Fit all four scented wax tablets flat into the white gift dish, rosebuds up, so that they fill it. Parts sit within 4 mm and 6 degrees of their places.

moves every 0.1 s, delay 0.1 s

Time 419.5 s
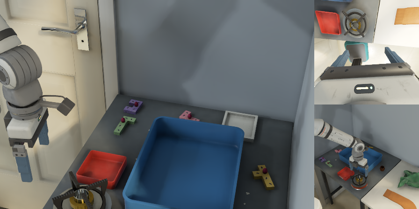C534 R434670438500600501491501400110e374557484

hold
B503500502
B510500505
B520500512
B530501519
B537501526
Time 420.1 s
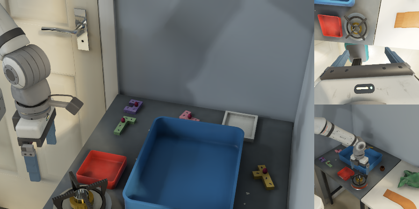C534 R440670438500600501492501400110e378557484

B542501531
R500500500 B546502534
R501500501 B546502535
B544502533
B538503529
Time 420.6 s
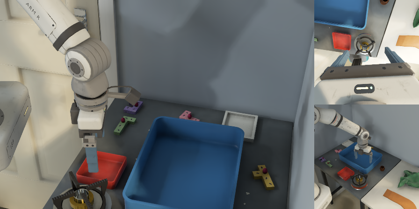C534 R469670446499600501500501400110e402557486

B531504523
B522504514
B512505503
hold
R497499499
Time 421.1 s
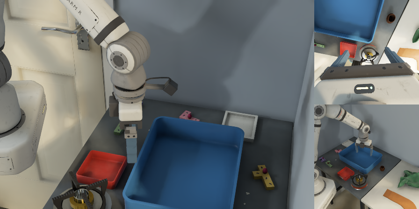C534 R485670453499600501506501400110e418557489

hold
hold
hold
hold
hold
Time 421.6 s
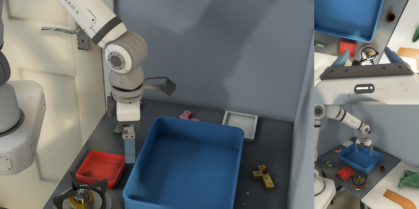C534 R484670452500600501506501400110e418557489

hold
R499500506500501500460 B500500500
R498500514500503500460
R496499530500506500460
R495500544500509500460
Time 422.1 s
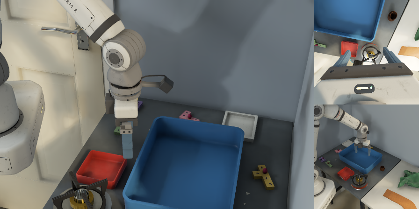C534 R483670456500600501503501400095e416557490

R493500553500512500460
R492500557500513499460
R492500559501513499460
R493501559501512500467
R493502559501512500500
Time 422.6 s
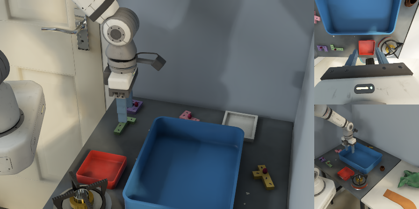C534 R480670485500600500481500402050e409553500

R492506559501513500500
R492517559501513500500
R493529560501513500500
R494539560501513500500
R493545559501512500500
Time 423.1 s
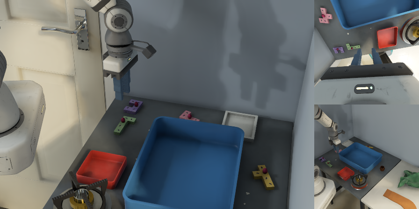C534 R476679517500600500459500409030e410553507

R492547558501512500500
R493547554501511500500
R495544542501509500500
R497540528501506500500
R499529514
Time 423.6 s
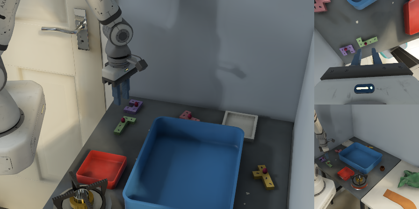C534 R473703543499600499442499419030e429562523

R500517505501501499500
R500507501
hold
hold
hold
hold
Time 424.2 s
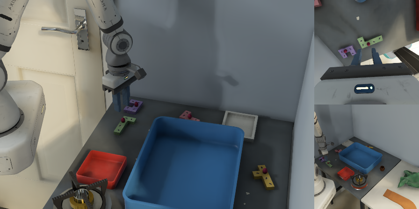C534 R473710545500600500441500420030e436567529

R501505496
R501510493
R501515493
R501518495
R501519497
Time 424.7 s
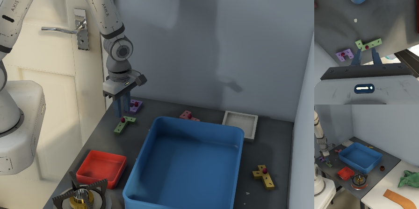C534 R473715543500600500441500420030e439569529

R500517499
R500511500
R500506500500500500500
hold
hold
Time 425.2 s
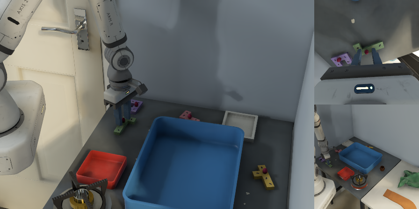C534 R473721542500600500441500420030e445574531

R500500500500500500479
hold
hold
hold
hold
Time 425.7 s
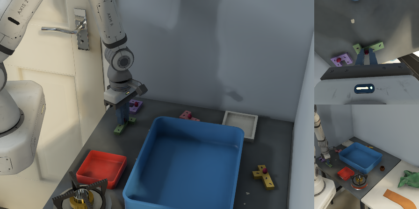C534 R473721542500600500441500420012e446574531

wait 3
R500493500
R500485500
R501471499500499500500
R504458499500498500500
R516449497500492500500
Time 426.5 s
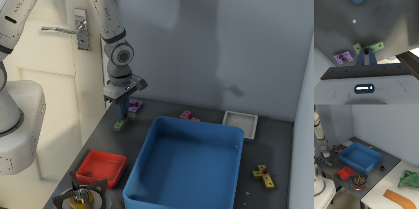C534 R474715542500600500441500419012e441570529

R529445496500484500500
R545445494499476500500
R555447492499471500500
R560455491499468500500
R561465491499467500500
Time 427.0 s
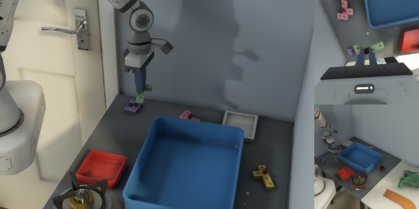C534 R491687540500600500471500404012e429561519

R561481492499467500500
R561496492499467500500
R561513492500467500500
R561526492500467500500
R561538492499467500500
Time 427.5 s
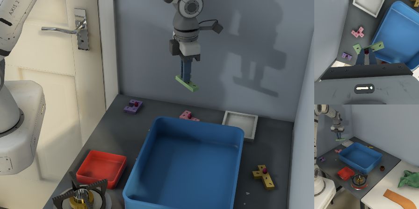C534 R524679535500600500531500405012e446571518

R561546492499467499500
R557549492500469499500
R550549493500473499500
R534547496500481499500
R519543498500489499500
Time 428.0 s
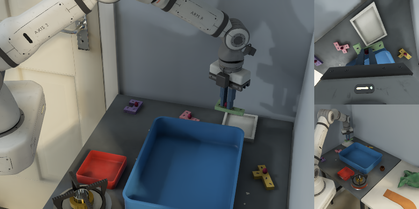C534 R554702530499600500577501437012e472599519

R508531499
R502518500500499499500
R500507501
hold
hold
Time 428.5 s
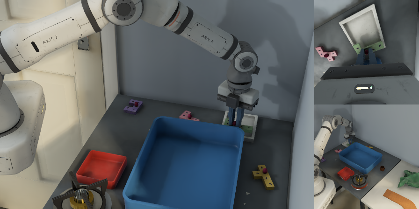C534 R559716529500600500583500445012e478611519

R500500500
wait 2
R499501499
R499502497
R499504497
R500505499
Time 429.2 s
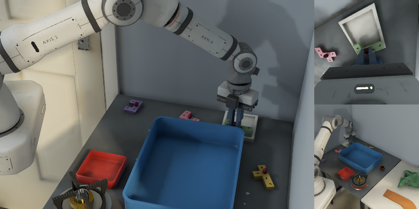C534 R559717529500600500583500444012e478611519

R500505500
R500504500
R499504500
R499504500
R500504500
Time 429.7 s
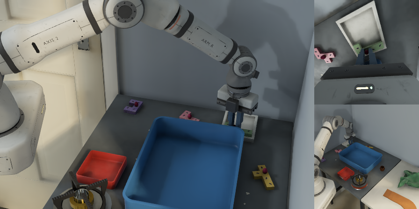C534 R559719529500600500583500444012e479612519

R500504499
hold
R499501499500501500497
hold
hold
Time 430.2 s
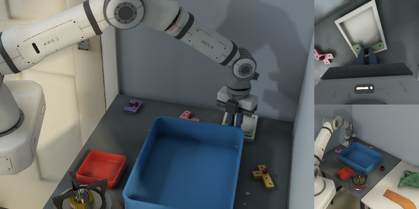C534 R559720528500600500583500444012e479613519

hold
hold
hold
hold
R500500500500500500510
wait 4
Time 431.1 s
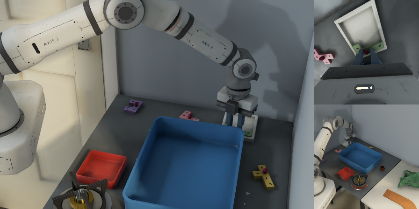C534 R559720528500600500583500444022e479613519

hold
R499492500
R499485500500500500508
R496480502
R491481505500502500500
R480488511500505500500
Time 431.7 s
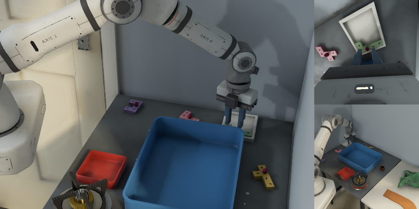C534 R558714529500600500582500443030e478609519

R469495518500508500500
R460499523500511500500
R455500526500512500500
R454500526500512501500
R457500524500511501500
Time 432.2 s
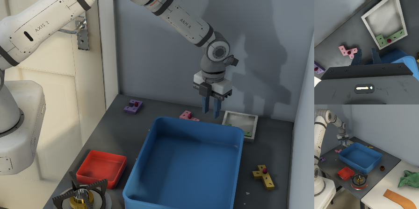C534 R539712540501600500571499430030e469596524

R467501518501508500500
R477502512501506500500
R488506506
R496509503
R500507501
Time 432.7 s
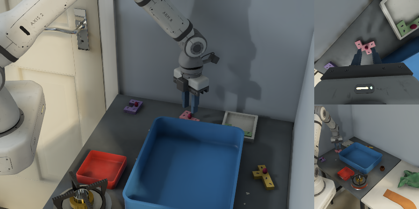C534 R526714547500600500563500422030e462589529

hold
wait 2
R500500500
hold
hold
R500505500
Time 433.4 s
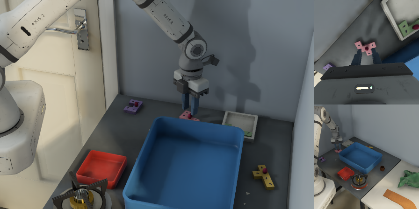C534 R526715547500600500563500422030e463590529

R500510500
R500512500
R500511500
R500509500
R500506500
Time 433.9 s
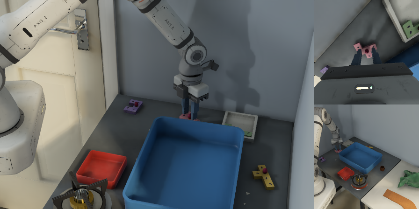C534 R526721547500600500563500422030e465592530

hold
hold
R500500500500500500480
hold
hold
hold
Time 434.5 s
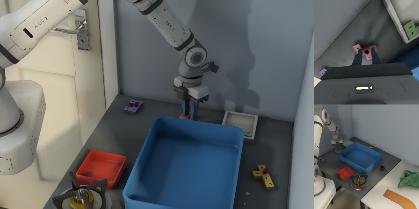C534 R526722547500600500563500422021e466593530

hold
R499499500500500500497
hold
hold
hold
R500492500
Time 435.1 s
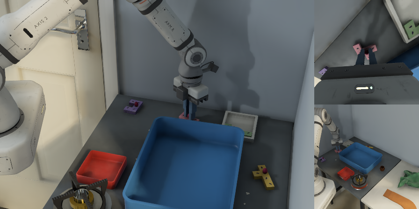C534 R526722547500600500563500422012e465593530

R500484499
R501474499
R504470499
R514478497500497500500
R525490494499493500500
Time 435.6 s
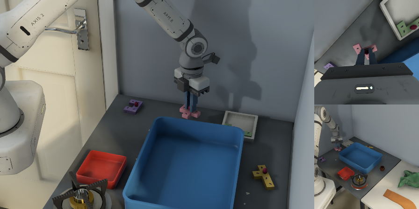C534 R527712547500600500563500422012e462588528

R538498491499491500500
R547500489500489500500
R551500488500487500500
R551500489500487500500
R543500491500490500500
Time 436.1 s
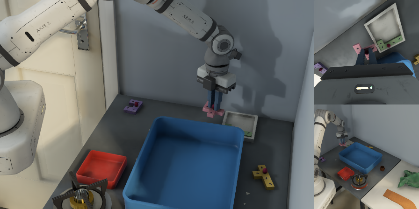C534 R547710542500600500576500434012e471599526

R533500492500493500500
R519505495500495499500
R508511499
R502514500
R500513500
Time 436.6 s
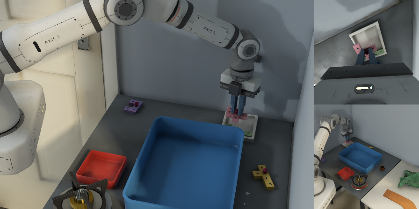C534 R562712539500600500583500445012e479614524

R500508500
hold
hold
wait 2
R500501500
R500503500
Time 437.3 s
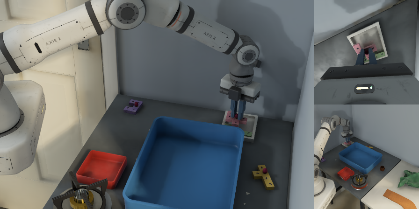C534 R562716539500600500583500444012e479616524

R500505500
R500506500
R500507500
R500506500
R499505500
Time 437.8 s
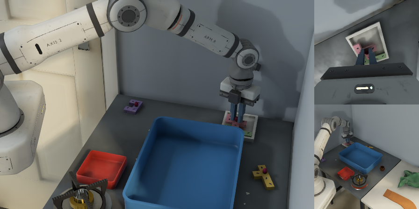C534 R562719539500600500583500444012e480617524

R498504500
hold
hold
R500501500500500500510
hold
hold
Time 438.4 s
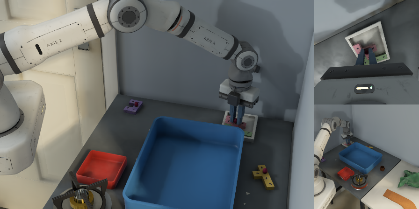C534 R562720539500600500583500444012e480618524

hold
hold
hold
R500491500
R499482500
R494479501
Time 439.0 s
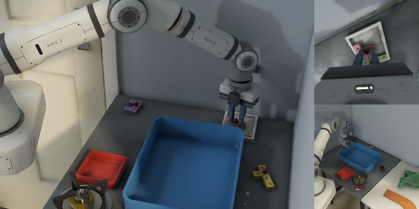C534 R562720539500600500583500444022e480618524

R486482504500500500508
R472489509
R458495513
R448499516500501500500
R444500517
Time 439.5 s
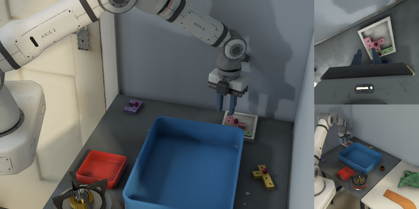C534 R551712542500600500583500444030e473603526

R443500518
R443500518500501501500
R443500517
R443500517500501501500
R443500518
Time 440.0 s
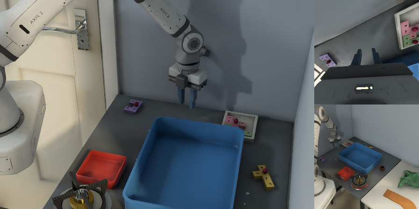C534 R521712552500600500582500443030e459586531

R443500518500501500500
R444500517
R447500516500501501500
R457500513
R470502510
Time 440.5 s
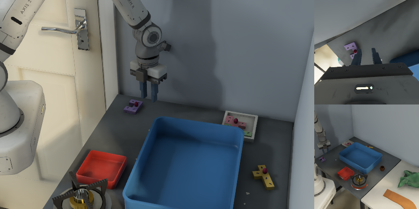C534 R491712561501600499581499441030e445576538

R484506505
R494509502
R499507500
R500503500
hold
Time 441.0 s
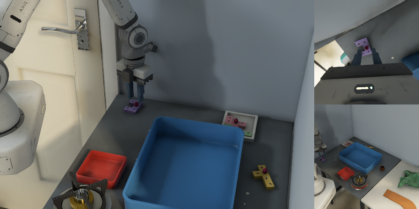C534 R483715564500600499581500441030e443575540

hold
hold
R501505501
R501509501
R501512501
R501511501
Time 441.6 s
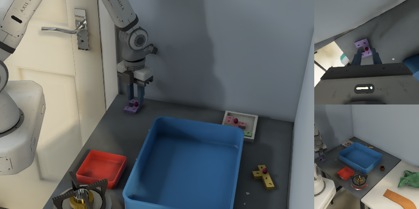C534 R483717564500600499581500441030e444577541

R500509500
R500505500
hold
R500501500
R500500500501500500480
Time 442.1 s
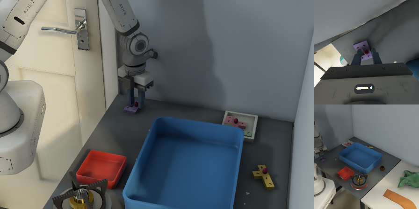C534 R483721565500600499581500441030e446579543

hold
hold
hold
hold
R500500500500500500497
